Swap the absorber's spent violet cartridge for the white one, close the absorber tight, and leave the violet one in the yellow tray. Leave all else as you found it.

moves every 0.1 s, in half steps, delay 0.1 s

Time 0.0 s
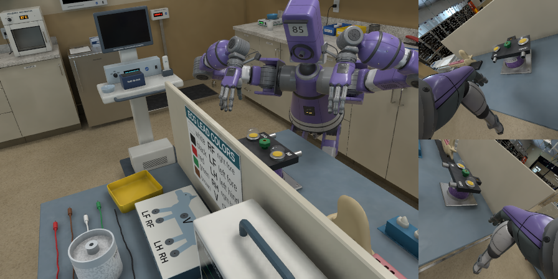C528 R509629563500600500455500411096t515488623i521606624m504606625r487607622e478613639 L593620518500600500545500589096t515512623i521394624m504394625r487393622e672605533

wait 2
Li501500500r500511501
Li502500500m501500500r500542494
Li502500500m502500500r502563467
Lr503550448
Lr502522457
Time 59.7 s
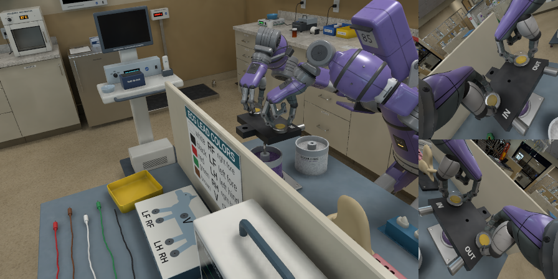C528 R526610513500600500434500425034t515521624i524571625m506570625r490542557e564605591 L540610480500600500600500497034t515479624i524430625m506430625r490457556e620595441

R535484585 L535484585
R535486585e522504574 L535488585
R534492588 L534492588e480494534
R532508585 L534508584
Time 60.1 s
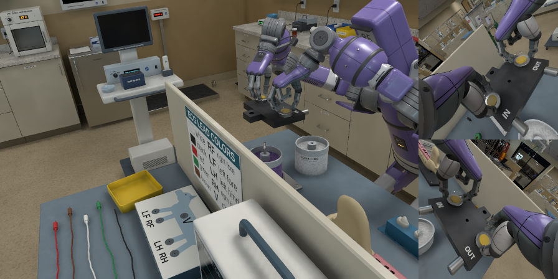C528 R533607532499600500434499425034t515521624i524571625m506570625r490543556e568607607 L548607499500600500600500497034t515479624i524430625m506430625r490457556e617591448

R533526582 L533528582
R527546571 L527544571
R525562561 L525560561
R520574547 L518574546
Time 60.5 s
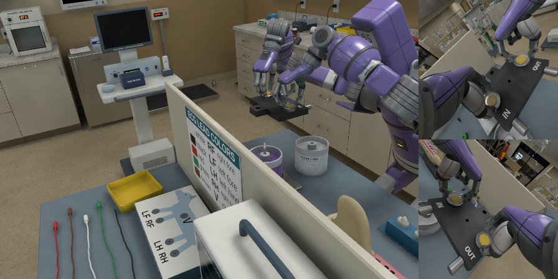C528 R539613547499600500434499425034t515521624i524571625m506570625r490543556e573613619 L554613514500600500600500497034t515479624i524430625m506430625r490457556e614592452

R515582536 L515584536e484524501
R509586528 L511588526
R508590521 L509588520
R506590515500502500500 L507590514
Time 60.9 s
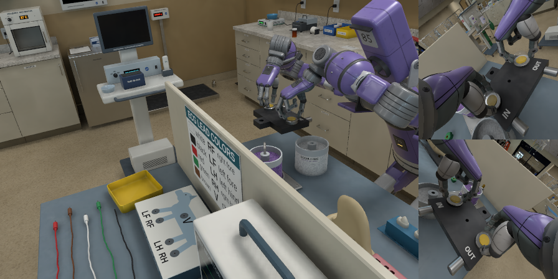C528 R543633556500600500434500425034t515521624i524571625m506570625r490543556e584624635 L557633523500600500600500497034t515479624i524430625m506430625r490457556e609599452

R504588509 L504590509
R503584505 L503586505e487538495
R502572503 L502572503e491530494
R501556502 L501554502e492528496
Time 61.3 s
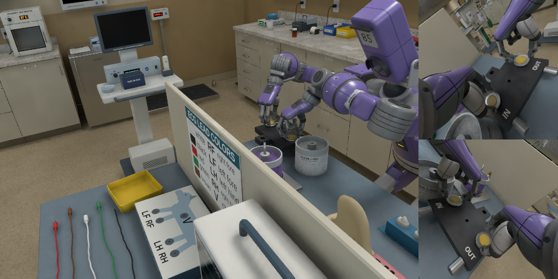C528 R544652558500600500433500425034t514521624i524571625m507570625r490543556e591629640 L558652525500600500600500497034t515479624i524430625m506430625r490457556e606608451

R501538502 L500538500t505471491r500499500e494518499
R501518502 L500520500
hold
R502498499 L502498499
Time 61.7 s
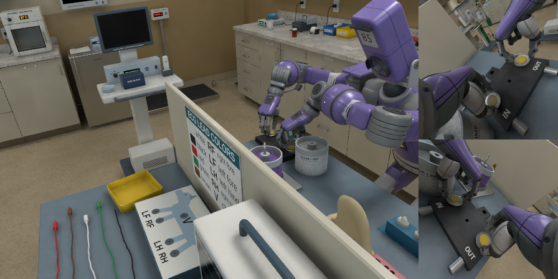C528 R544660558500600500433500426034t515521624i524571625m507570625r490543556e592630641 L558660525500600500600500497034t515479624i524430625m506430625r490457556e605610451

hold
R500500500t502522494i499488497m500490497 L500500500t503478494i498512497m500510497
Rt501508499i500496499m500497499 L500502500t501492499i499504499m500504499
R500502500t500499500i500501500m500501500 Lt500501500i500499500m500499500
Rt500499500i499501500m500501500 L500502500500500500500t500501500i500499500m500499500
Rt500498500i499502500m500501500 Lt500501500i500498500m500498500
Rt500498500i500502500m500502500 Lt500502500i500498500m500498500
R500496500t500495500i500505500m500506500r500499502 L500496500t500505500i500494500m500494500r500501501
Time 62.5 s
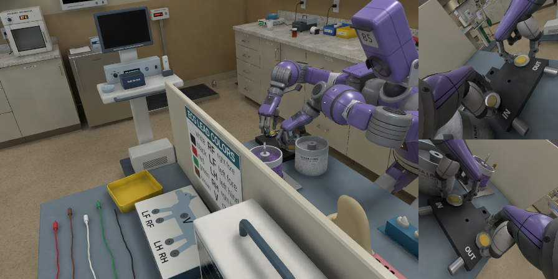C528 R544660558500600500433500426040t514518624i524573626m507573625r490543556e592630641 L558660525500600500600500497040t515482625i524427626m506427625r490457556e605611451

R500478500i500506500m500506500r500499505 L500478500i500494500m500494500r500502505
R499458498i500504500r500499505 L502456499t500503500i500496500r500501505
R497442485t501500500r500499506 L506432488500498500500t501500500r500501505
R493432466r500499505e456480465 L513416476500494500500r500501505e525454487
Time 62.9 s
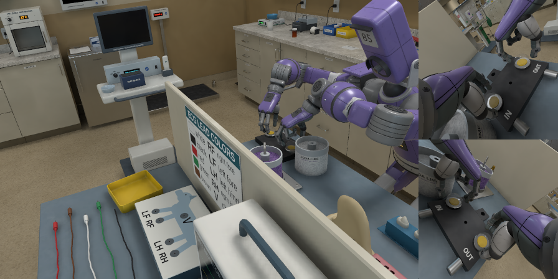C528 R544654558500600500433500426050t514514624i524579626m507579625r490541561e589629639 L558654525500600500600500497050t515486625i524421626m506421625r490458561e607607451

R488436440r500499504e440474445 L526426453500494500500t500499500r500501504e537460469
R483440419e429472425 L540442428500494500500m501500500r500501503e552474442
R481448406r500500501e427474412 L547468416500492500500
R480452402e435468406 L546488419499492498500
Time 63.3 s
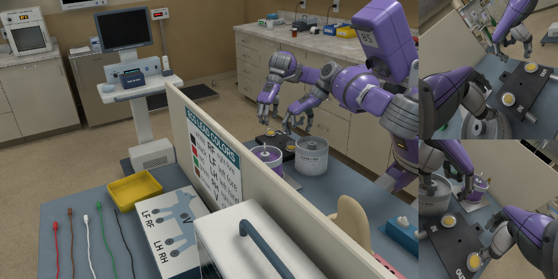C528 R541640544500600500433500426049t515515624i524579626m507579625r490540565e575623624 L565639513499600500600501502049t515485624i524421626m506421625r490460565e617601440

R482458403e448464407 L533512446
R480456404 L517524471499498498500
R480458404 L506520488
R480460402 L502508496500498500500
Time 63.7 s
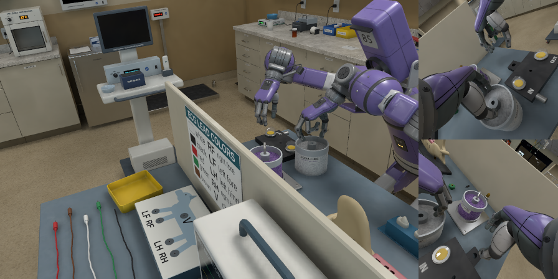C528 R536631523500600500433500426049t515515624i524579626m507579625r490540566e565615604 L571642502500600500600500505049t515485624i524421626m507421625r490460566e622604433

R479464400 L500502500
R480472397
R478488398
R480508402
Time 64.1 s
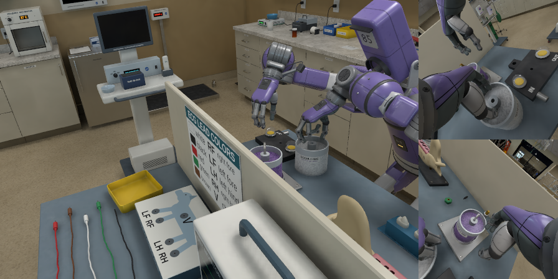C528 R532624501500600500433500426049t515515624i524579626m507579625r490540566e561609582 L571642502500600500600500506049t515485624i524421626m507421625r490460566e622604433

R482538418
R487562439
R491566470
R496554488
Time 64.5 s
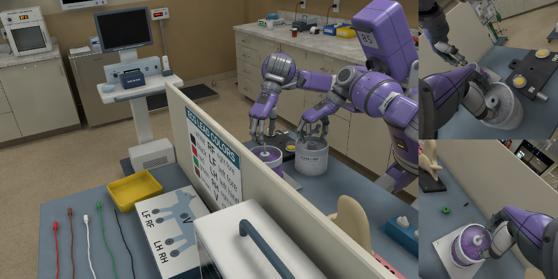C528 R528632485500600501433500426049t515515624i524579626m507579625r490540566e560613571 L571642502500600500600500506049t515485624i524421626m507421625r490460566e622604433

R499530498
R500510500
hold
hold
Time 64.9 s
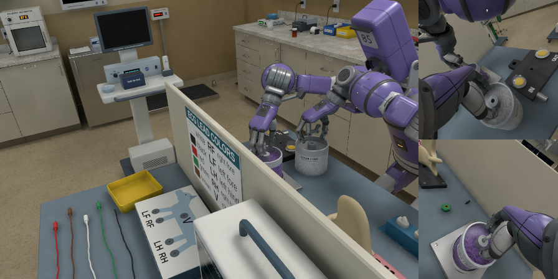C528 R528638484500600500433500426049t515515624i524579626m507579625r490540566e560615571 L571642502500600500600500506049t515485624i524421626m507421625r490460566e622604433

R498514501t500503500i500497500m500497500 L500514500t500497500i500503500m500503500
R500526500t500505500i500495500m500495500 L500528500t500495500i500505500m500505500
R500530500t500505500i500495500m500495500 L498530501t500495500i500505500m500505500
R500526500t500505500i500494500m500495500 L500526500t500495500i500506500m500505500
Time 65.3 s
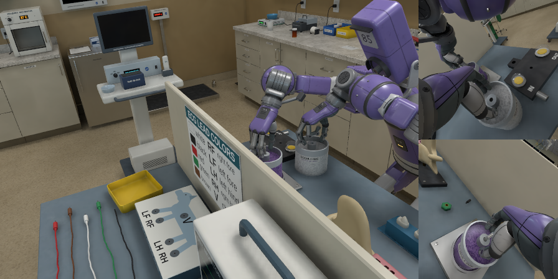C528 R528642484500600500433500426042t515518624i524575626m507575625r490540566e559618572 L571646502500600500600500506042t515482625i524425626m507425625r490460566e621606433

R500516500t500504500i500494500m500495500 L500514500t500496500i500506500m500505500
Rt500504500i500494500m500495500 Lt500496500i500506500m500505500
Rt500504500i500494500m500495500 L500500500t500496500i500506500m500505500
Rt500505500i500494500m500495500 Lt500495500i500506500m500505500
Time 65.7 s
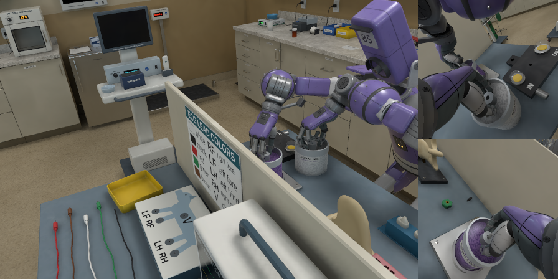C528 R528645484500600500433500426031t515523625i524568626m507569625r490540566e559619573 L571648502500600500600500506030t515477625i524432626m507431625r490460566e621607432

Rt500505500i500494500m500495500 Lt500495500i500501500m500505500
Rt500505500i500499500m500499500 Lt500495500m499500500
Rt500504499i499496499m500498499 Lt500495499i499505499m500502499
Rt501513496i499492497m499493497r500500498 Lt501487496i499510497m500507497r500500498
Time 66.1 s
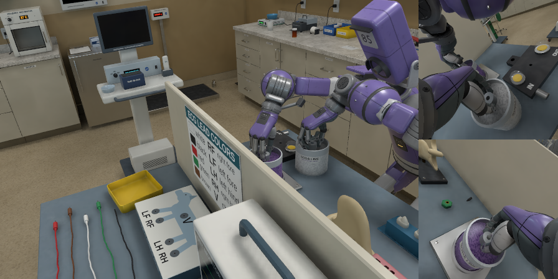C528 R528644484500600500433500426024t515527625i524565626m507566626r490540566e559619573 L571648502500600500600500506025t515473625i524434626m506433626r490460566e621607432

Rt502521493i498487496m499489496r500500497 Lt502483495i499512497m500510497r500500497
R500500500t502524492i498487496m499488496r500500497 Lm499509497r500500497
Rt502524492i498487496m500488496r500500497 Lt502482495m499509497r500500497
R500496500t501517495i498491497m500492497r500500497 Li498510497r500500497
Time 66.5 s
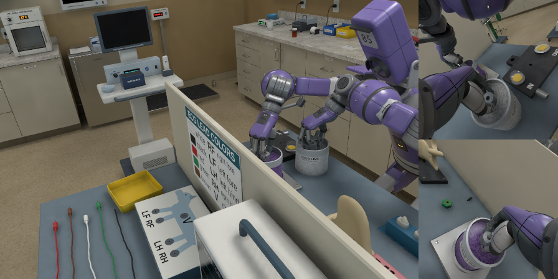C528 R528645484500600500433500426021t515528624i524563625m506564625r490540562e559619573 L571648502500600500600500506021t515472624i525437625m506436625r490460562e621607432

R500480500 Lt502481494r500500497
R500456500r500501497 Lt502480494i498510497r500500497
R500422500t502520494i498490497m500491496 Lr500499497
R502400499t502522493i498488497m500490496r500501497 L500496500i498511497
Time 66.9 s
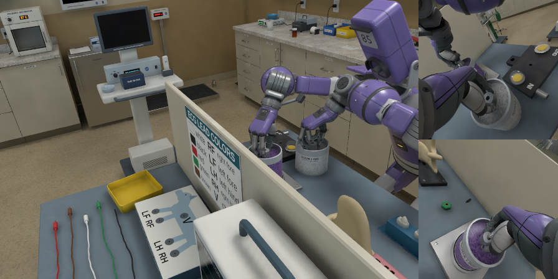C528 R528637484500600500433500426021t515528624i524563625m506565625r490541559e560615571 L571648502500600500600500506021t515472624i525437625m506436625r490459558e621607432

R502386499t502524492i498487496m500489495 L500478500t502479493m500509496r500499498
R500386500r500501498 L500456500500502500500t502478492i497512496m500510496r500499499
R501388502 L497426499t502476491m500511495r500499499e512462506
R501398504r500501499 L491400497500502500500t502476492i497513495r500499499e512454511
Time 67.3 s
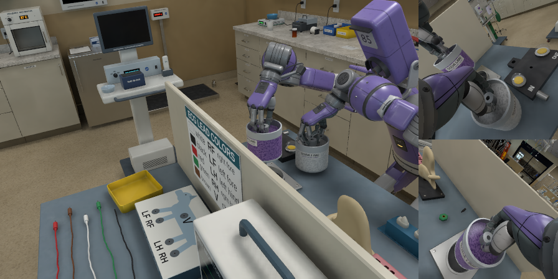C528 R527614484500600500433500426021t515528624i524563626m507565625r490542556e565602564 L570640502500600500600500505021t515472624i524437626m506436625r490458556e622603433

R495420518 L483390493500504500500r500499499e510456515
R485450537500502500500 L473394489500504500500e505462518
R468486563500504500500 L457402484500504500500e500468522
R459512582500504500500 L444410478e494474526
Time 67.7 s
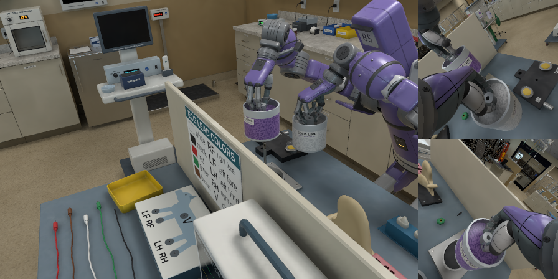C528 R524603491500600500432500426021t515528624i524563626m507564625r490543556e567596565 L564619500501600500600499502021t515472624i524437625m506436625r490457555e623595437

R457532588500504500500 L431424470498504501500e486482529
R459540585 L421440467e478490532
R461550581500502500500 L412454461499502503500e473494535
R463556577500504500500 L408468459501502502500e471494542
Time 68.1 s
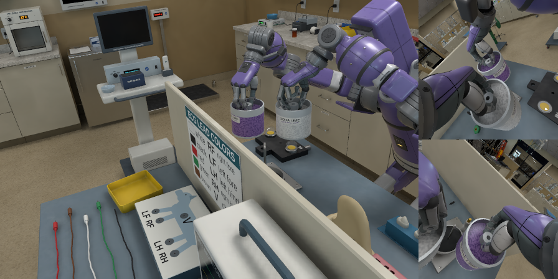C528 R515612510500600500431500428021t515528624i524563626m507564625r490543556e563604582 L547606493501600500600499500021t515472624i524437625m506436625r490457555e618592445

R466566570500504500500 L408478459501504502500
R472576561500504500500 L416488463
R477584548 L440504473
R483588536502504499500 L465518485498500501500
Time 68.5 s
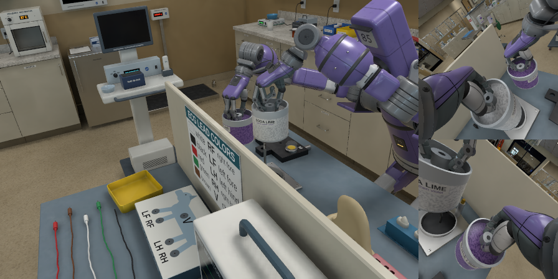C528 R508630523500600500429499430021t515528624i524563626m507564625r490543556e562616596 L530604485501600501600499497021t515472624i524437625m506436625r490457555e612593454

R492584523 L487512492
R497574514500502500500 L498502497
R500556507 L503496501499500503500
R499536503
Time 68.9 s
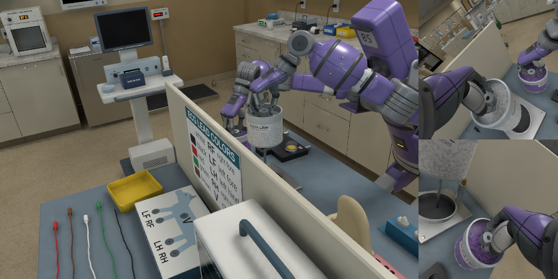C528 R507646527500600500427500431021t515528624i524563626m507564625r490543556e563625602 L528606484500600500600500497021t515472624i524437625m506436625r490457555e611594454

R500514500
hold
hold
hold
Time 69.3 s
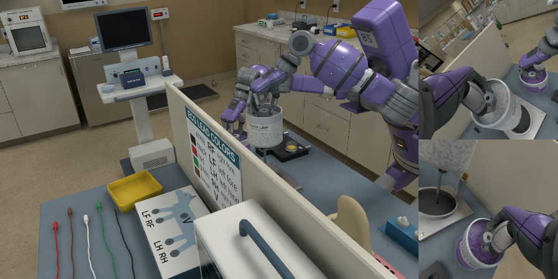C528 R507648527500600500427500431021t515528624i524563626m507564625r490543556e563626603 L528606484500600500600500497021t515472624i524437625m506436625r490457555e611594454

hold
hold
hold
R502502499t501513497i499494498m499494498 L504498502
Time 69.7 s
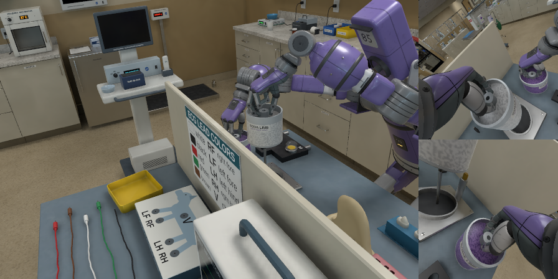C528 R507648527500600500427500431021t515528624i524563626m507564625r490543556e563626603 L528606484500600500600500497021t515472624i524437625m506436625r490457555e611594454

R502504499t500501500i500499500m500499500 L504502502
Rt500499500i500501500m500501500 L503506501501500502500
Rt500499500i500502500m501502500 L500508500
R501502502t500498500i500502500m500502500 L500510500
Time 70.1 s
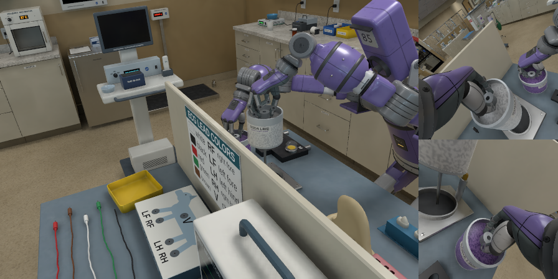C528 R507649527500600500427500431025t515525625i524564626m507566625r490543556e563626603 L528608484499600500600501497021t515472624i524437625m506436625r490457555e611595452

R501498502t500498500i500503500m500503500 L501514502
R501480502t500492500i500511500m500508500r500499504 L503526501
R501460502t500488500i500515500m500513500r500499505 L502540499
R511446509t500488500i500515500m500513500r500499505 L502558499e505526472
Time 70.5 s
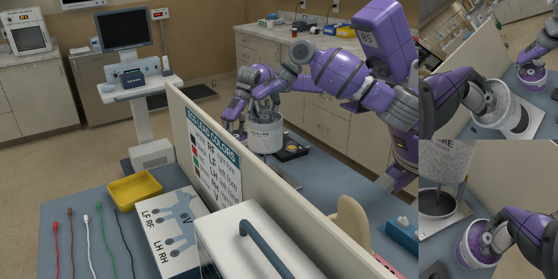C528 R507645527500600500427500431042t515518625i524575626m507575625r490542559e563624602 L528614484499600500600501497021t515472624i524437625m506436625r490457555e611599449

R526446521500498500500i500508500r500499505 L501576502e503536469
R547462540500496500500r500499505 L501586502e503540469
R564484558500496500500r500499504 L500584500e505538472
R578506567500496500500 L501580502
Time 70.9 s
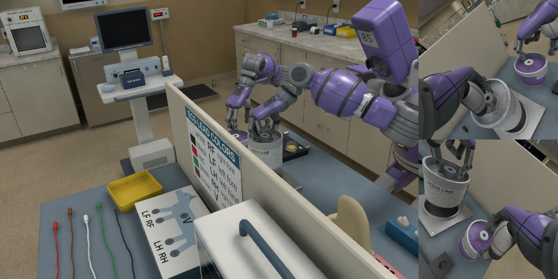C528 R516637535499600500429500430057t515511625i524583626m507583625r490541565e566622611 L528633484499600500600501497021t515472624i524437625m506436625r490457555e612607442

R580520569500496500500e549512588 L503568501
R578526567501494497500 L502548499
R580530566501494497500 L500528500
R576540564 L501508502
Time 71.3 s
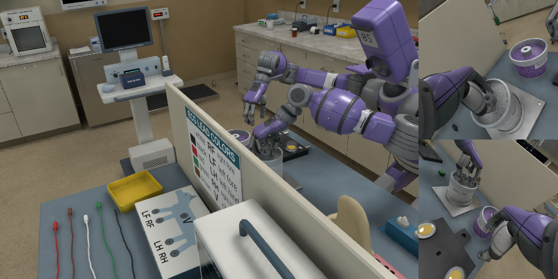C528 R533642549499600500431499427057t515510625i524583626m507583625r490540566e578625629 L528644484499600500600501497021t515472624i524437625m506436625r490457555e612613439

R566544556499496498500
R546544539501496497500
R528540522
R511524509502498499500
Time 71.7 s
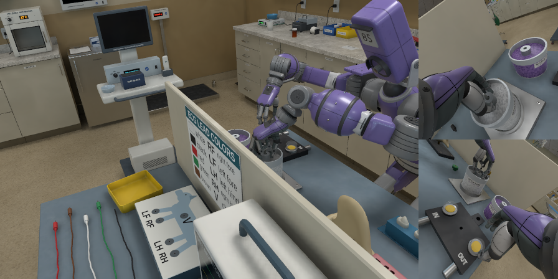C528 R544651558500600500433500426057t515510625i524583626m507583625r490540566e590628640 L528644485499600500600501497021t515472624i524437625m506436625r490457555e612613439

R502508503500498500500
R500500500
hold
L500502500t501482495i498510497m500508497
L500504500t500494499i499504499m500503499
Lt500501500i500499500m500499500
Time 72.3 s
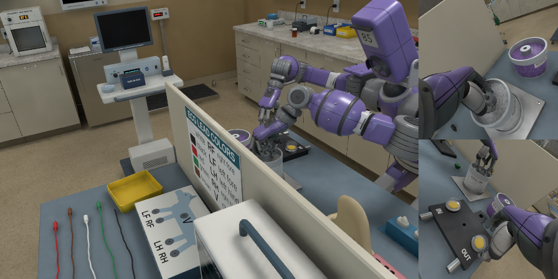C528 R544652558500600500434500425057t515510625i524583626m507583625r490540566e591628640 L528644485499600500600501497023t515473625i524436626m506435625r490457555e612613439

Lt500501500i500499500m500499500
Lt500501500i500498500m500498500
Lt500502500i500498500m500498500
L500498500t500505500i500493500m500494500r500501502
L500480500t500512500i500488500m500489500r500501505
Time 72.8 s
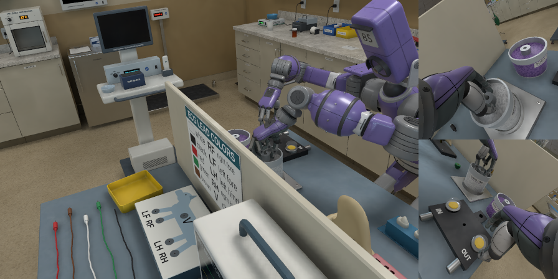C528 R544652558500600500434500425057t515510625i524583626m507583625r490540566e591628640 L528645484499600500600501497029t515476624i524432626m506431625r490457556e612613439

L502458503t501515500i500485500m501485500r500503506
L510446515t501511500m501490500r500502506
L522448531t500505500r500501505
L539470553r500500504e502472510
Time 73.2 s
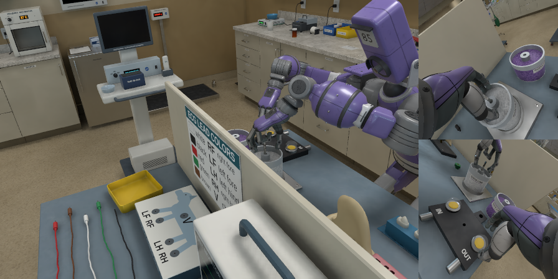C528 R544652558500600500434500425057t515510625i524583626m507583625r490540566e591628640 L531635488499600500600501497057t515489625i524418626m506418625r490460564e612609441

L554496574e503478508
L560516583499500498500e498490508
L561526584e490494517
L561534584e490496517
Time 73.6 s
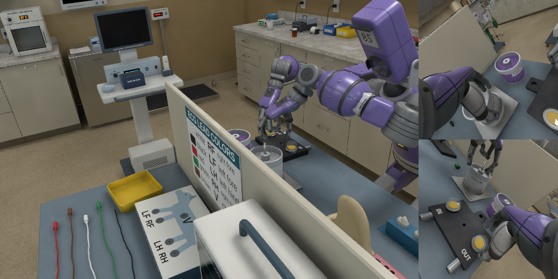C528 R544652558500600500434500425057t515510625i524583626m507583625r490540566e591628640 L543637505499600500600501497058t515490625i524417626m506417625r490460566e611605444

L560538583e484496526
L556544578e481502528
L551550570e479506529
L538550551e482512523
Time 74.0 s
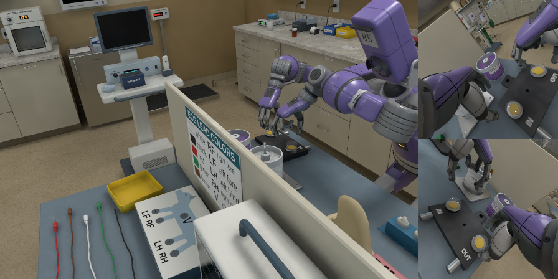C528 R544652558500600500434500425057t515510625i524583626m507583625r490540566e591628640 L556646521499600500600501497058t515490625i524417626m506417625r490460566e608605450

L519540528e487512514
L508526512
hold
hold
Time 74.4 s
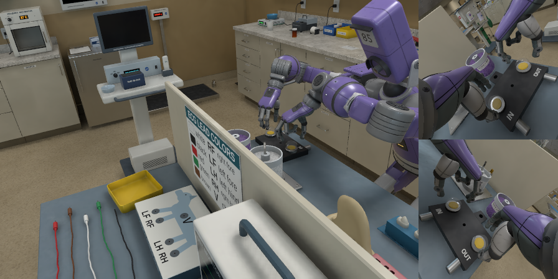C528 R544652558500600500434500425057t515510625i524583626m507583625r490540566e591628640 L558652525499600500600501497058t515490625i524417626m506417625r490460566e606607452

hold
L500500500502500499500
R500502500t500503500i500498500m500497500 L500502500t500497500i500503500m500503500
R500516500t500505500i500496500m500495500 L499516498t500495500i500505500m500505500
R500530500m500495500 L499530498m500505500
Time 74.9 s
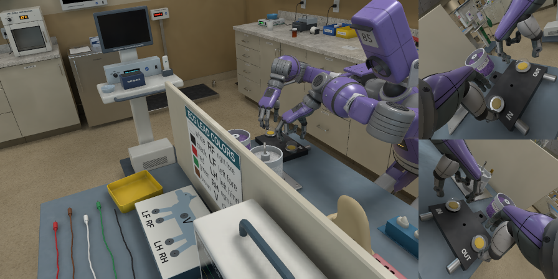C528 R544653558500600500434500425055t515512625i524582626m507581625r490540566e591629640 L558653525500600500600500497055t515488625i524419626m506419625r490460566e606608451

R499536498t500504500i500495500m500495500 L500536500t500496500i500505500m500505500
R500532500t500504500i500494500m500495500 L500530500t500496500i500506500m500505500
R500520500t500504500i500494500m500495500 L500518500t500496500i500506500m500505500
Rt500504500i500493500m500495500 Lt500496500i500506500m500505500
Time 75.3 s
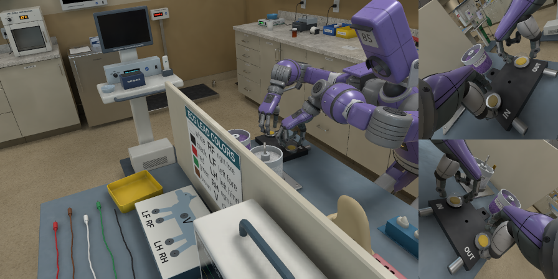C528 R544659558500600500434500425044t515516625i524576626m507575625r490540566e592630641 L558659525500600500600500497044t515484625i524425626m506425625r490460566e605611451

Rt500505500i500493500m500495500 Lt500496500i500506500m500502500
Rt500505500i500498500m500500499 Lt500495500i500501500m500499500
Rt501510498i499493498m500496498r500500499 Lt501490498i499505498m500505498r500500499
Rt502521495i498488497m499491497r500500497 Lt501479495i498511497m499510497r500500497
Rt503529491i498483495m499486495 Lt502472491i498516495m499515495
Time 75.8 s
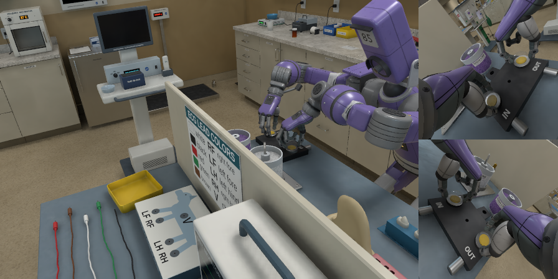C528 R544660558500600500434500425036t515520625i524571626m507572625r490540565e592630641 L558660525500600500600500497036t515479625i524429625m506428625r490460565e605612451

Rm499487496r500500497 Li498516496r500500497
Rt503529491i498482495m500486496r500500497 Lt503472492i498517496r500500497
R500496500 L502496499m500514496
R500476500r500500497 L502478499r500500497
R499452498 L501452497
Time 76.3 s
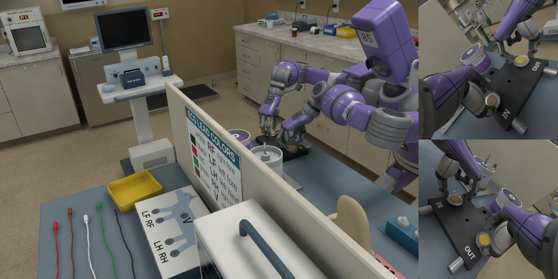C528 R544658558500600500434500425034t515521624i525571626m507570625r490540560e592630641 L558658525500600500600500497034t515479624i525430626m506429625r490460560e605611451

R498426494m499486495r500501497 L498426494r500499497e514458500
R496408488 L496408488
R494402480e458470464 L492402479e512472499
R489406471r500501499e454464454 L488406469r500499499e521464492
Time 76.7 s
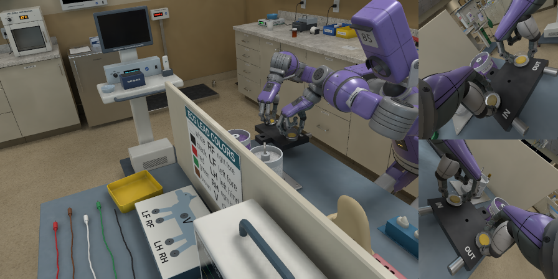C528 R543641556500600500434500425034t515522624i525571626m506571625r490541557e585625635 L557640523500600500600500497034t515479624i525430626m506429625r490459557e608603451

R483414458e448464443 L483416458e528458488
R480422450e447466434 L482420449
R477428438e450462428 L477428438r500499499
R474438431e455456422 L474438431
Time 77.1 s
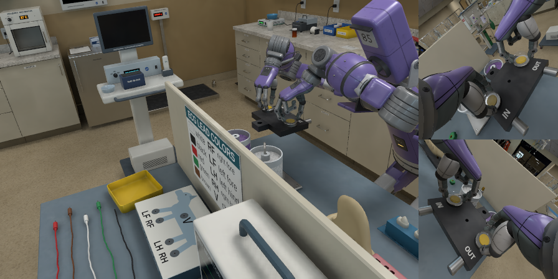C528 R539624545500600500434500425034t515522624i525571626m506571625r490542556e574617622 L553623512500600500600500497034t515479624i525430626m506429625r490458556e613597447

R469448424 L472450425
R469456420 L467456418498500501500
R468466415 L468466415
R468472415 L468472415
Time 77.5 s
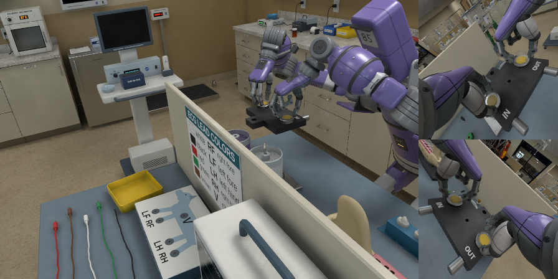C528 R532614528500600500434501425034t515522624i525571626m506571625r490542556e566609603 L546614495500600500600500497034t515479624i525430626m506429625r490457556e617597443

R465478415 L467478414
R464482413 L466482412
R467494414 L467494414
R469508420 L470508418
